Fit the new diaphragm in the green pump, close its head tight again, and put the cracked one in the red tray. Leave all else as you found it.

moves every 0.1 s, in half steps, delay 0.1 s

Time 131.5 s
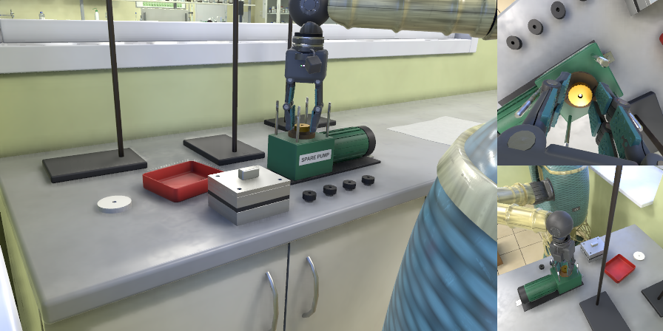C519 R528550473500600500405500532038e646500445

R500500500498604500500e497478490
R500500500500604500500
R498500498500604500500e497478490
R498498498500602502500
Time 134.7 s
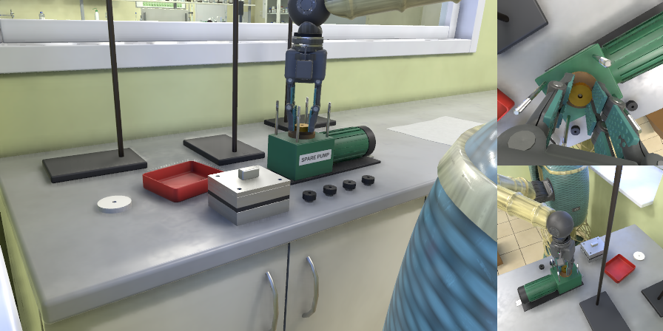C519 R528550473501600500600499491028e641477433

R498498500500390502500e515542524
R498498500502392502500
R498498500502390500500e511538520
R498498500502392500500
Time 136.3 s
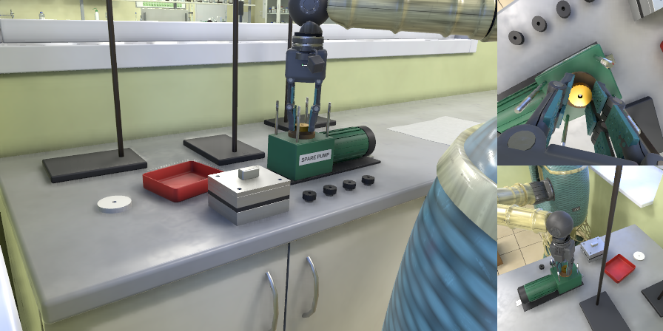C519 R528550473500600499400500505028e646502447

R500498498502466500500
R500500498500492500500
hold
R498500500500528500500
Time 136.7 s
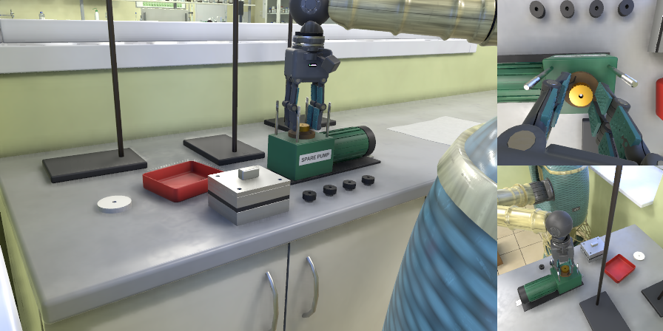C519 R528550473500600500405500470038e646505447

R498500500500570500500
R498498498500596500500e499482492
R498498498500602500500
R500500500500604502500
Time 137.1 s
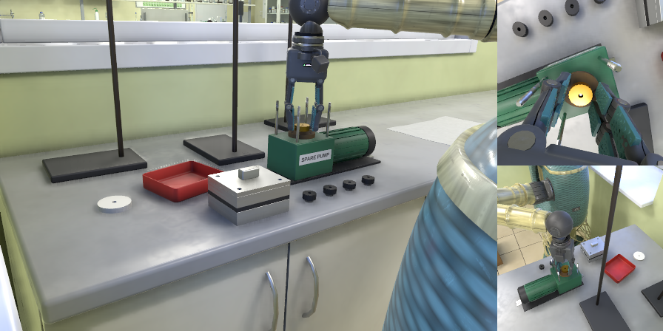C519 R528550473500600500401500513038e646502446

R500498500500604502500e501480490
R500498498498604500500
R498500498498604500500
R498500498500604500500e497478490
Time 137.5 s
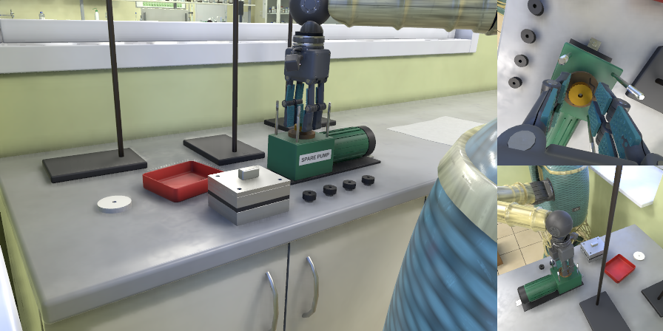C519 R528550473500600500439500579038e646497444

R498498498500602500500
R498500500500604502500
R498498500500604502500e498474488
R500498498500606500500
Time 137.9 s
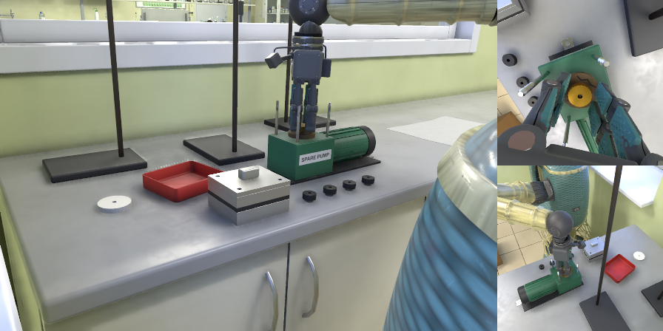C519 R528550473500600500512500599038e645491441

R500500500498608500500e492470485
R498500500498608500500
R498498500500608500500e492468483
R498498498500608500500
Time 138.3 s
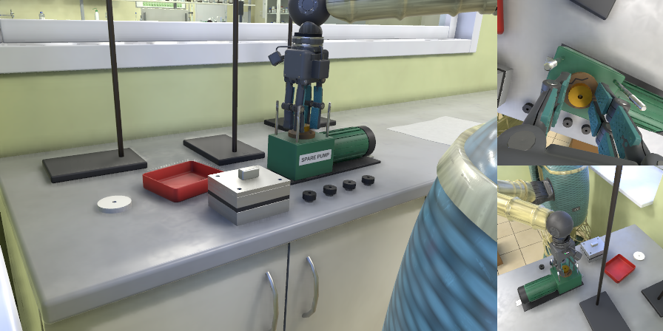C519 R528550473500600500580500560038e643485438

R500500498500608500500e491466479
R500498498500608502500
R500500498500610502500e485460474
R498498498498610500500
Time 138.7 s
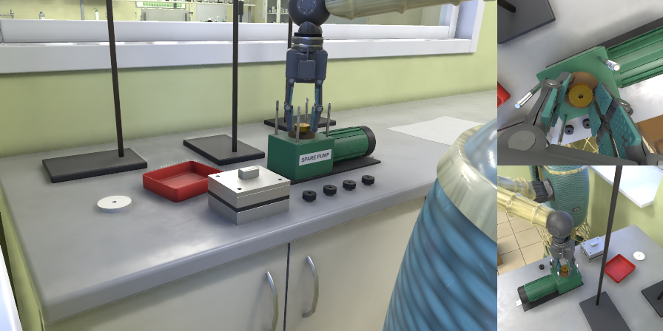C519 R528550473500600500599500483038e641477433

R498500500498612500500e478454471
R498498500500612500500e478456469
R500500500500612500500
R500498498500604500461e471452464
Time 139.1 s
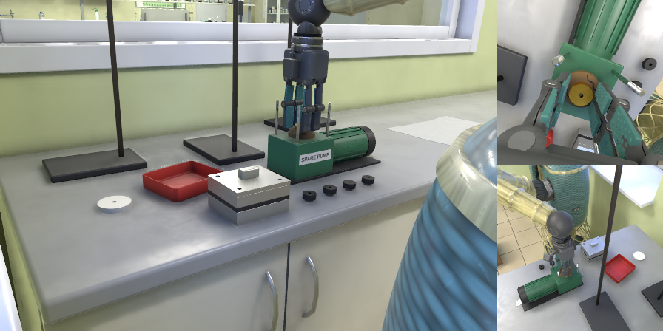C519 R528550473500600500554500416038e637467427

R498498498500562500500
R500500500500520500500
hold
hold
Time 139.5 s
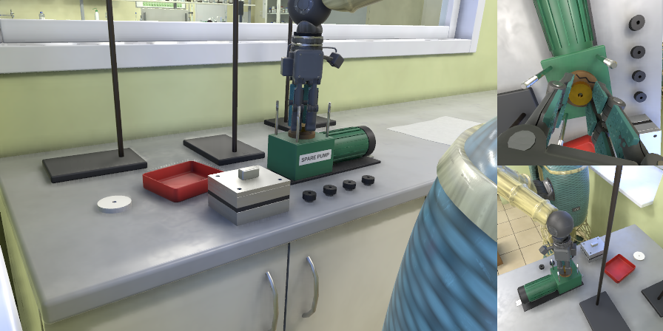C519 R528550473500600500508500400029e632461422

hold
R500500498500452500500e516524518
R500498498500404500500e530546534
R500498498500386500500e533554541
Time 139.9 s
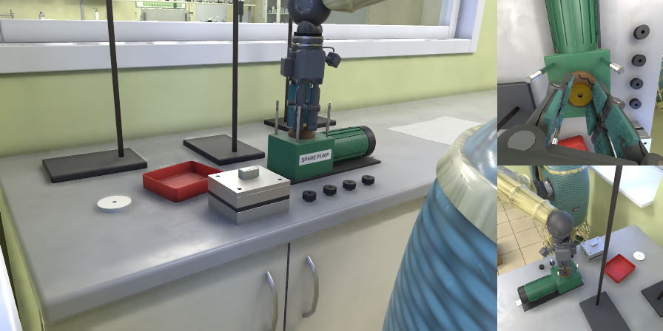C519 R528550473500600500531500405028e634462423

R498498500500386500500
R498498500500388500500e524550534
R498498500502390502500
R500498500500392502500e520546527
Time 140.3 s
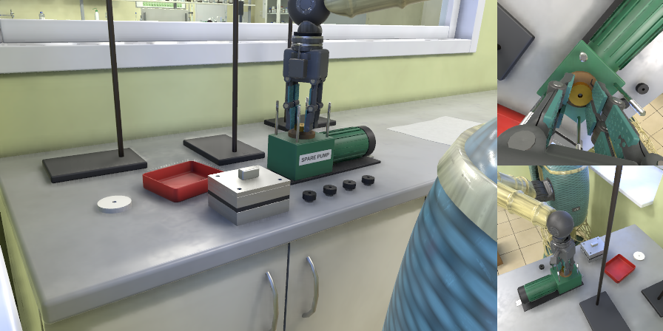C519 R528550473501600500592499461028e639473431

R498498500502392500500e517544527
R498498500502392500500
R498498500502392500500e511536522
R498498500502392500500
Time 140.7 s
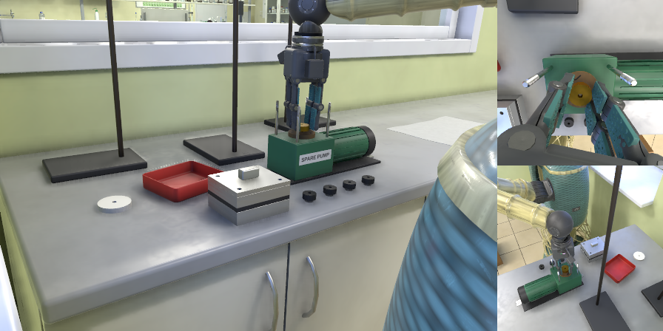C519 R528550473500600500592500539028e643482436

R498498500500392500500e509536519
R498498500500392500500
R498498500502392500500e508532515
R498498500502396500500
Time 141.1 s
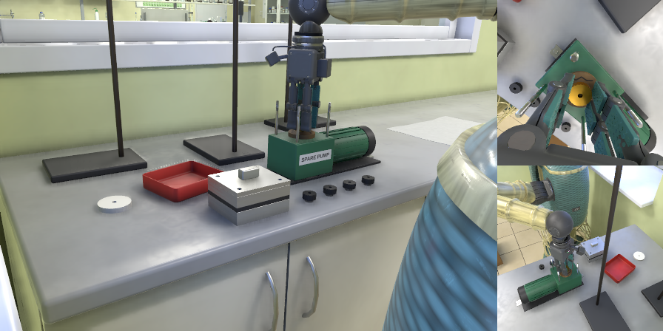C519 R528550473500600499535500594028e644489440

R498498500502396500500e506528513
R498496500502396500500
R498496500502394500500e504526513
R498496500502396500500
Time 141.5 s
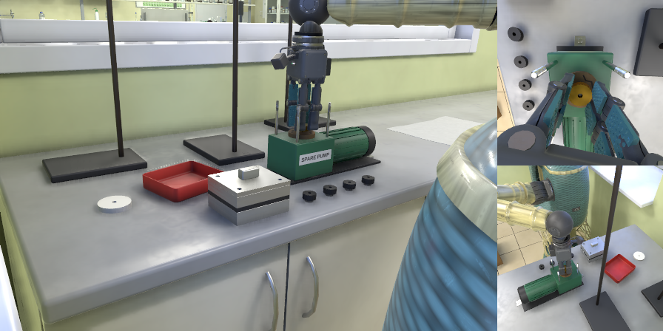C519 R528550473500600499458501591028e645495443

R500496500502398500500e503524510
R500492498502396500500
R500490498502394500500e503520508
R500492498502396500500e501522510
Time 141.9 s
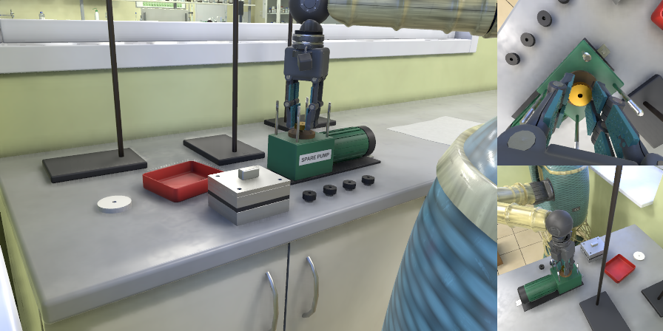C519 R528549473500600500407500536028e646500445

R498492500500396498500e499520510
R500494500500420498500
R500496498500460500500
hold
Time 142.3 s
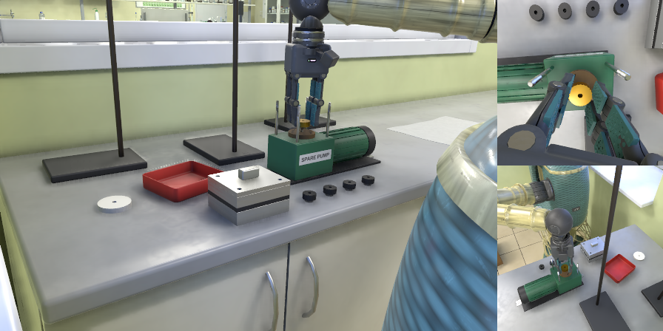C519 R528547473500600500404500472028e646504447

hold
hold
R498498500
R498494500
R498478500
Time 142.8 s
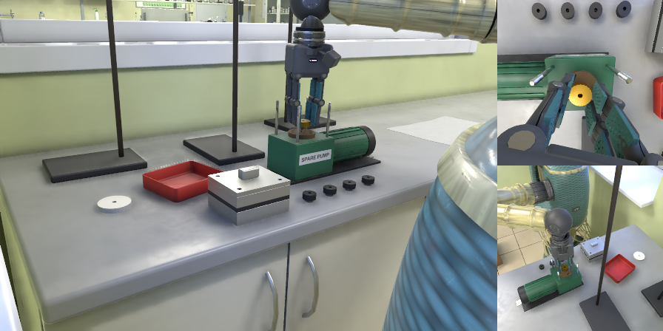C519 R528547473500600500404500470028e646504447

R500458498
R500436498
R505424497500506500500e493476491
R529430494500540500500e516480484
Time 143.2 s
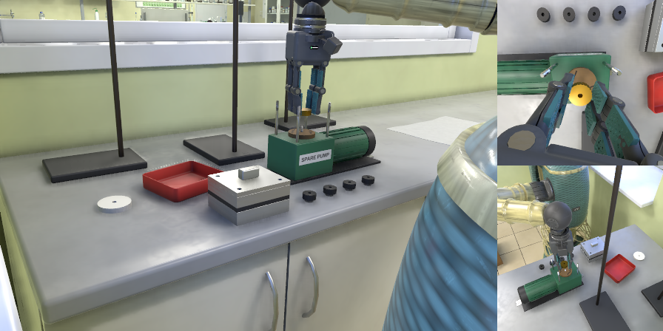C519 R528539473500600500404500470028e645500446

R560446490500576500500e546484474
R585470487500596500500e569496467
R591490484498602500500e579510467
R593500483498604500500e584520465
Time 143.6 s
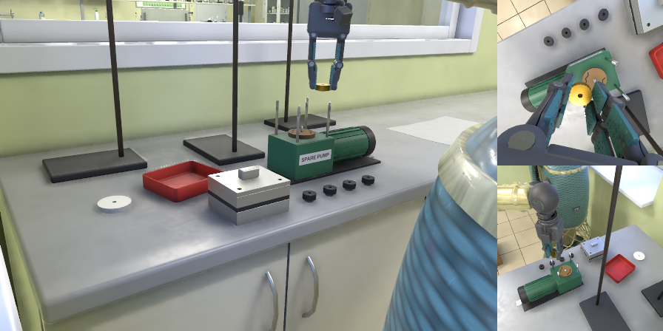C519 R540528471500600500402499518028e654498441

R595500483498604500500e582524465
R596502481498606500500e580532465
R593506483498606500500e575538466
R577532486498606500500e564544473
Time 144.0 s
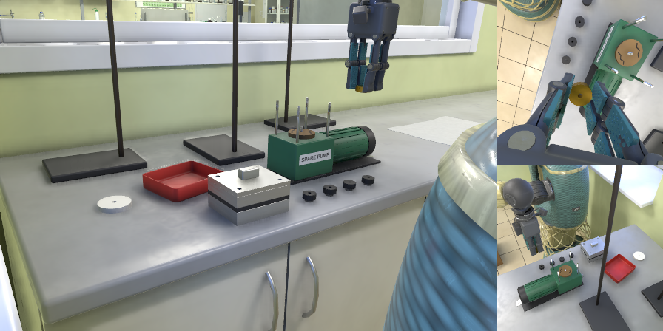C519 R560528468499600500443499582028e672503433

R550562491498602500500e547544482
R527584494498600498500e536542489
R513590496498602500500e525536493
R506592497498602500500e521536497
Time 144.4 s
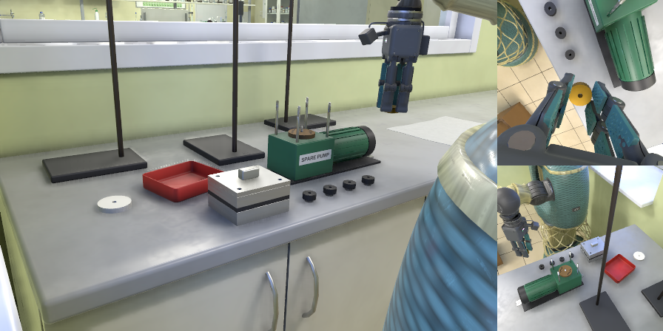C519 R573540466500600500517500598028e684513429

R502594498498600502500
R498596498500586502500
R498590498500550500500
R499580496
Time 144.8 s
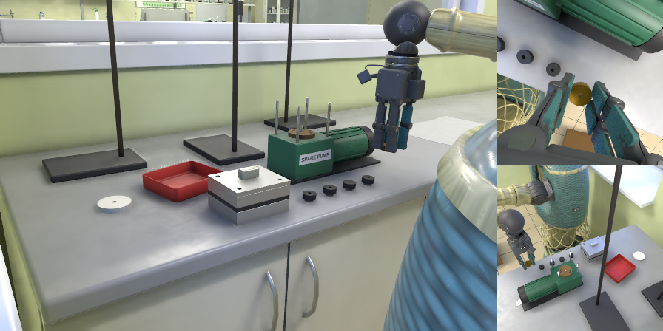C519 R574560466500600500578500563028e688520428

R498556498
R500532500
R500512498
hold
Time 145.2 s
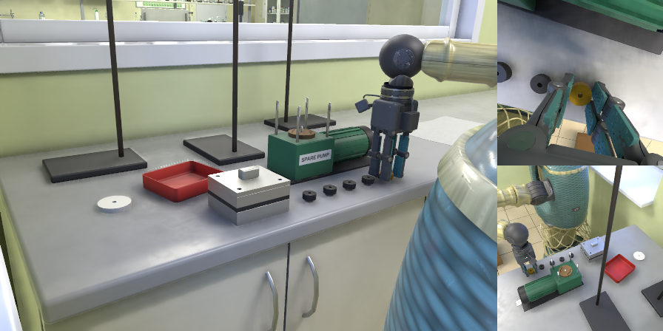C519 R574574466500600499582500557028e688524429

hold
R498502500500500500513
hold
hold
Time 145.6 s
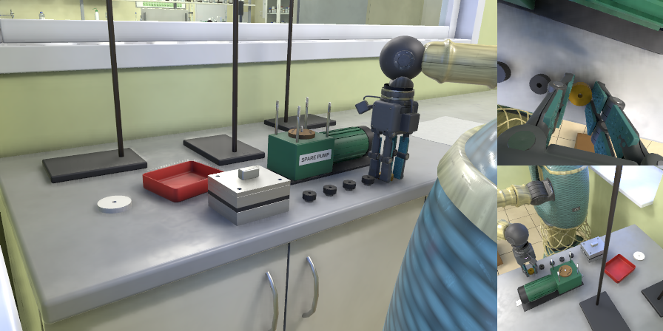C519 R574574466500600500582500557028e689524428

hold
R500496498
R500476498
R500448500
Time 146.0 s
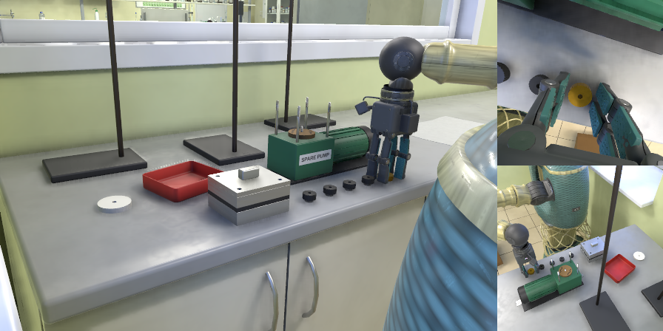C519 R574574466500600500582500557041e689524428

R498416500500516500500e494476499
R498390500500536500531
R498380500500554500500
R494376501500566500500
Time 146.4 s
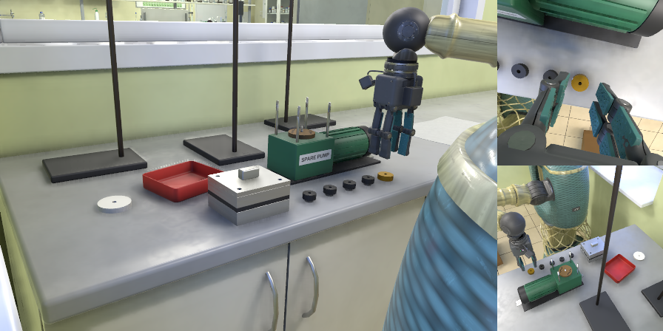C519 R574558466500600500589500546042e687519428

R477382503498572500500
R457392506498572500500e449414501
R426428512500572500500e428410508
R397470516500572500500e409410516
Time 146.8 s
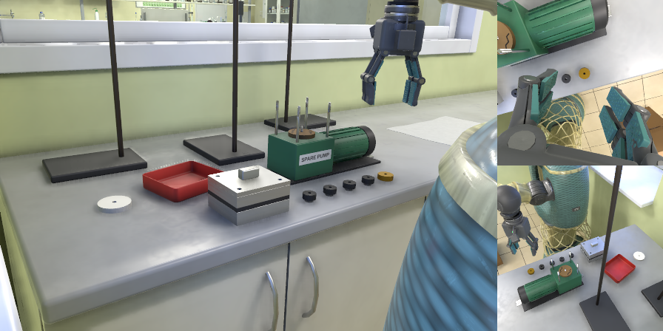C519 R569532467500600500600500496072e680503427

R378496519498572500500e395412518
R374504521500572500500e387420517
R378512519500572500500e389434515
R385524516500570502500e393446513
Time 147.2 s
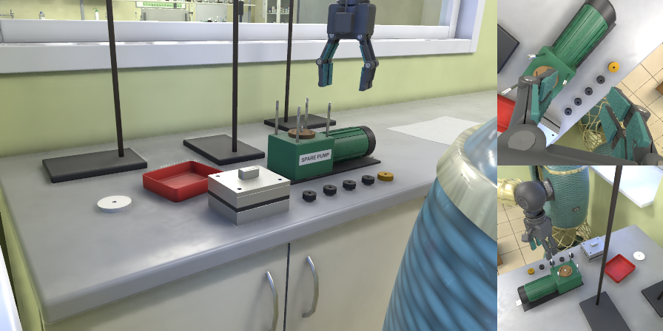C519 R545528471501600499583499445072e658484430

R417560513502550502500e427476516
R463596505502524502500e473512520
R496602501e499530520
R502584500e506528517
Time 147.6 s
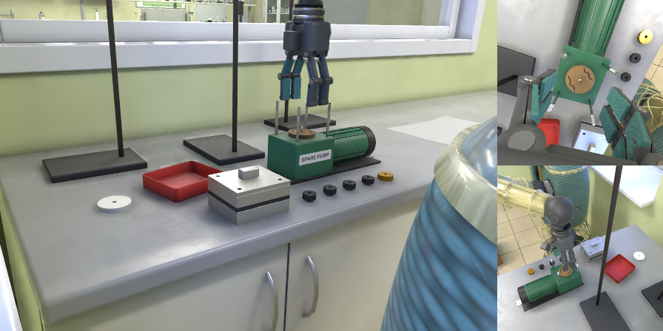C519 R528539473501600500557499418072e642478434

R498556498e504518513
R499532496500498500481e503510508
R500514498
hold
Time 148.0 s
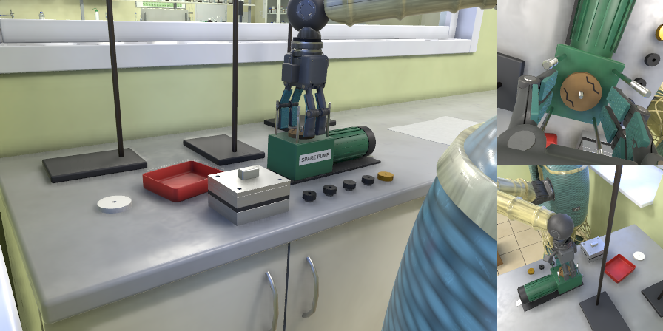C519 R528553473500600500557500418071e642482437

R500500500
hold
hold
R500484500
R500466500
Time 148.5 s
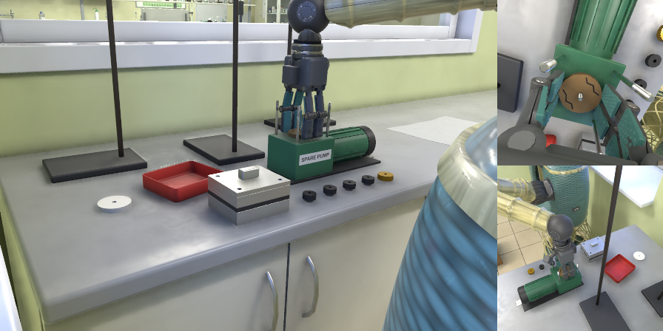C519 R528553473500600499558499418056e642482437

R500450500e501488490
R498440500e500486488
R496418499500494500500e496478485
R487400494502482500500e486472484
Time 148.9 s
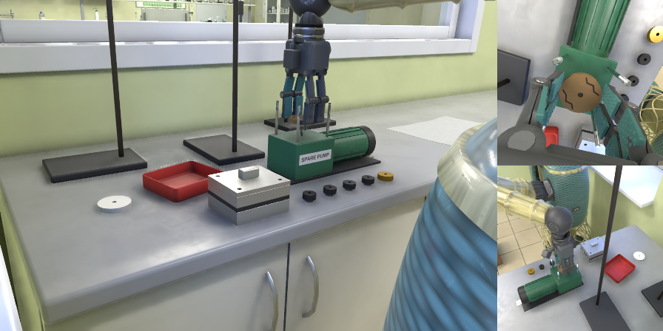C519 R528544473500600499558500418056e642479435

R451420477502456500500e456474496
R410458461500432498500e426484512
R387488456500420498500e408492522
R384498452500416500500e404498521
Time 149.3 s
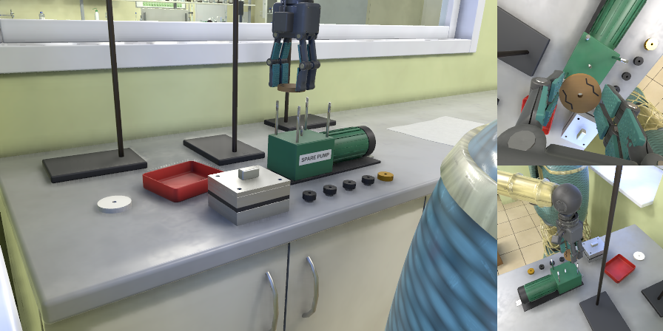C519 R518528469500600500580500440055e634474434

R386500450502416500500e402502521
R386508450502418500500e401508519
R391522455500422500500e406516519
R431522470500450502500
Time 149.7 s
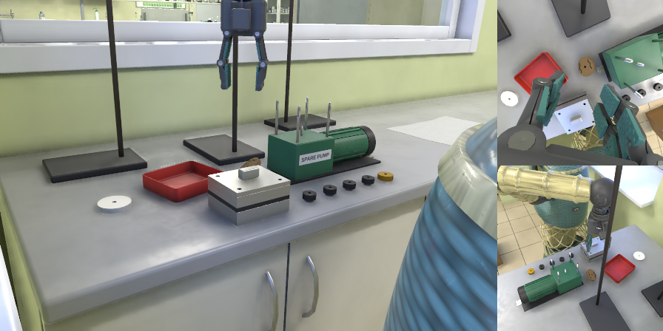C519 R493528458501600500600499498053e612474438

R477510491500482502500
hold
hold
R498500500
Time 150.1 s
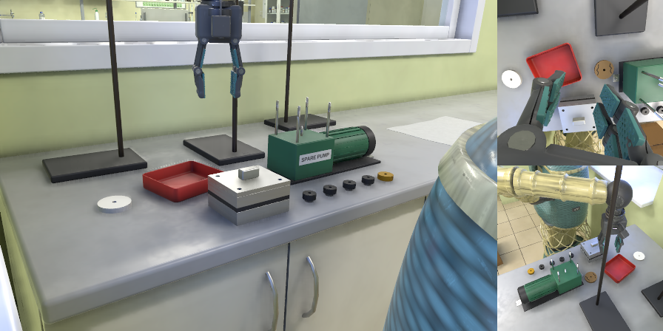C519 R485531455500600500598500521053e605476440

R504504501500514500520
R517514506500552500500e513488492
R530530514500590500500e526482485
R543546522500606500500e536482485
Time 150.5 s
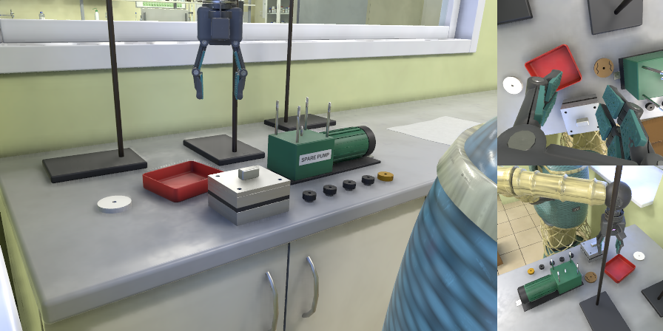C519 R486532455500600500600500504071e606475439

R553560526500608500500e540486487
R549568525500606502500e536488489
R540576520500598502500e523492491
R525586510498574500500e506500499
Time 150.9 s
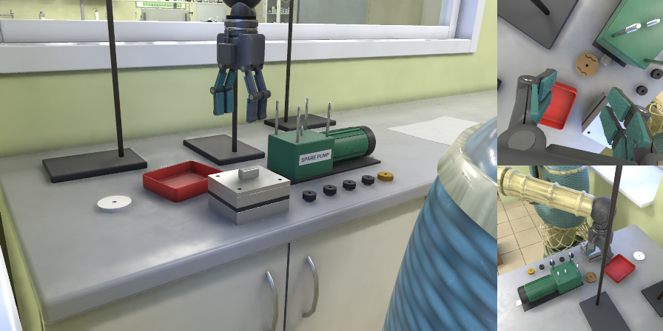C519 R496545461500600500572500431073e614472436

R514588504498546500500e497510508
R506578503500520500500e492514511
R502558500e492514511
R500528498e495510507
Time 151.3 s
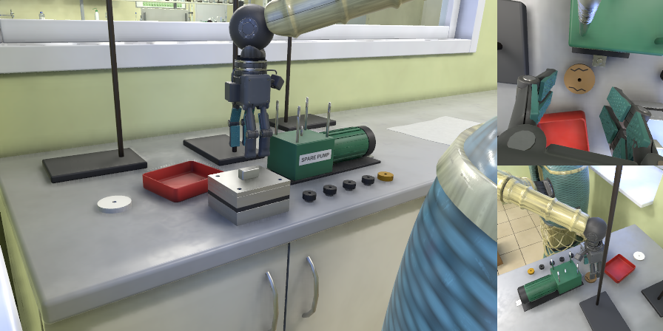C519 R500563463500600500540500408073e614473437

R500508498
hold
hold
R500514502
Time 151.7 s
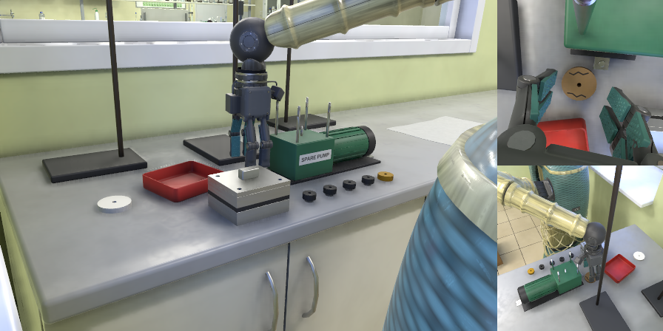C519 R500567462500600500540500408073e613475438

R499528504
R499534504
R500528502
R500520498e501510508
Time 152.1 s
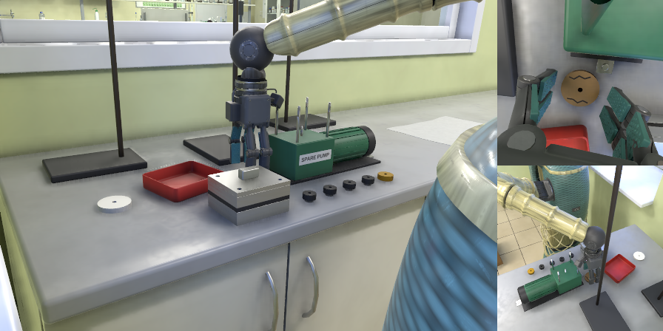C519 R500572463500600500540500409073e612476439

R500512498500500500480
R500506500
hold
hold
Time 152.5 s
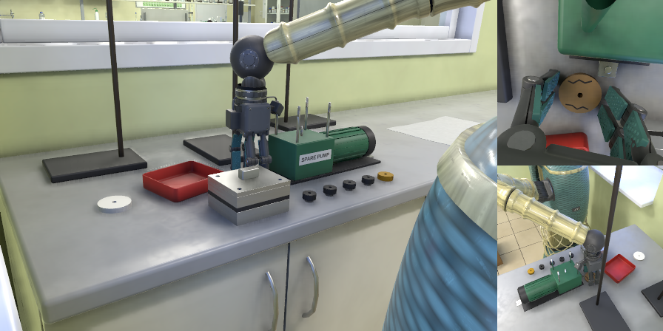C519 R500575463500600500540500409057e612477440

hold
hold
R498480500
R496460497
R487440492e500482486
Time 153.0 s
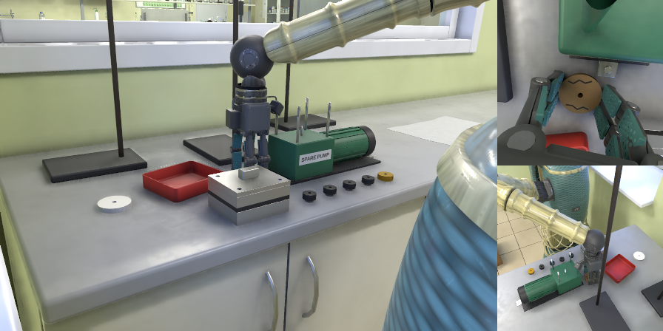C519 R500574463500600500540500409056e612477440

R476436487500494500500e489484488
R458456480500462500500e476498501
R443480474502424500500e462516515
R439500471502402498500e456532524
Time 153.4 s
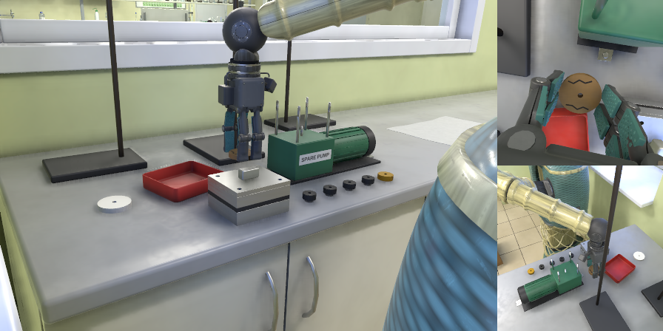C519 R495562460500600500551500414056e610474438

R441506472500396498500e456536526
R443506474500394500500e456538524
R443504472500394500500e457538522
R443504472500392500500e455538522
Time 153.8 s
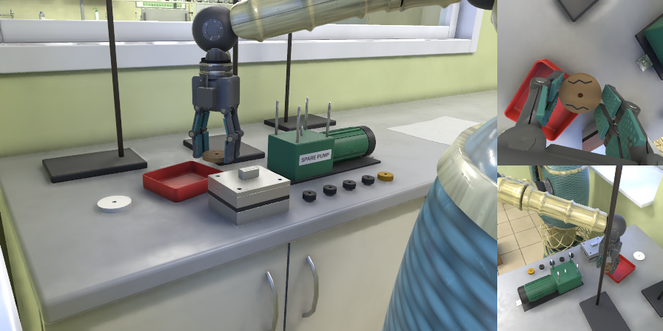C519 R482562454501600500596499474056e600481443

R443506474502392500500e455536518
R451506477502392500500e461536517
R464504483500400500500e472534516
R481500489500438500500e486522510
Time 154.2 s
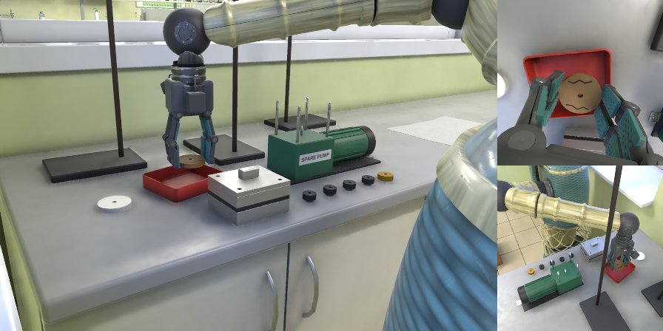C519 R470564449501600501585499552056e590489447

R494500497500478500500e497508504
hold
hold
R500500498500500500500
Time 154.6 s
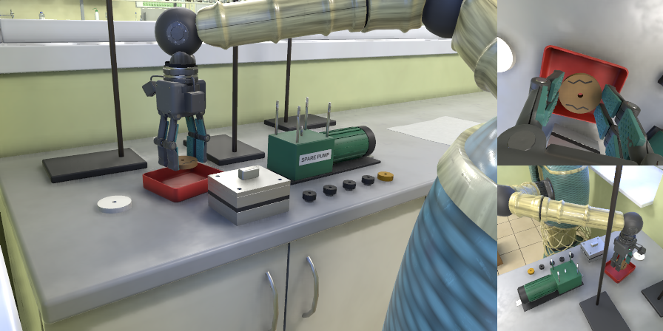C519 R468564448500600500568500574056e588492448

R500500498
R500508500
R500526500
R500538500
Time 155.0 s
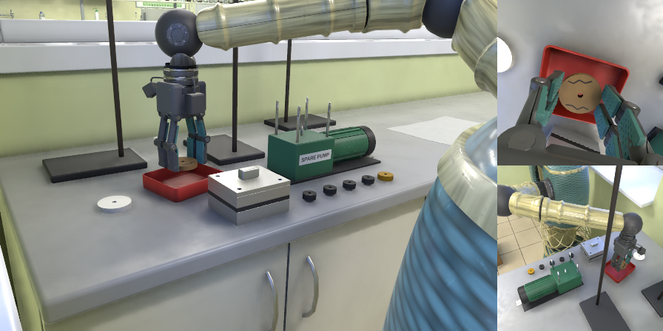C519 R468565448500600500568500574056e588492449

R498540498
R500532498e499516508
R500522500
R500512500500500502500
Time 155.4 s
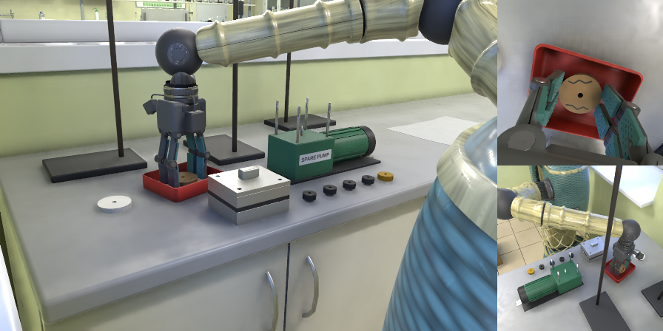C519 R468573448500600500568500574056e587495450

R500506498
hold
hold
R498498500500500500511
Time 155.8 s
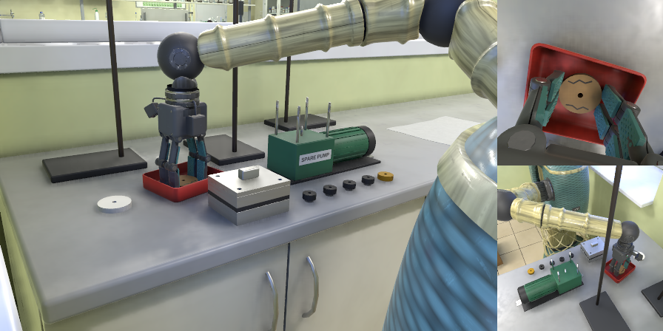C519 R468574448500600500568500574056e588496450

hold
hold
hold
R500496500
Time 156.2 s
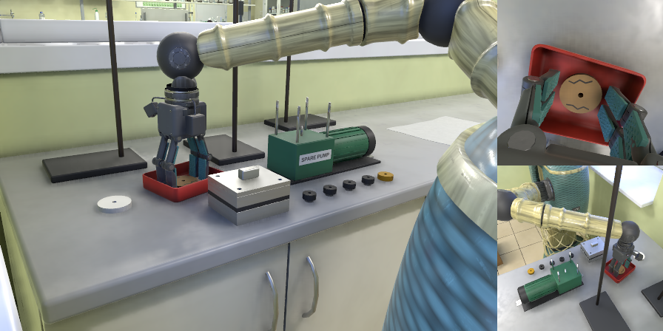C519 R468574448500600500568500574067e588496450

R500474500
R497450495e499482490
R475440476e480476485
R452446455e452474479
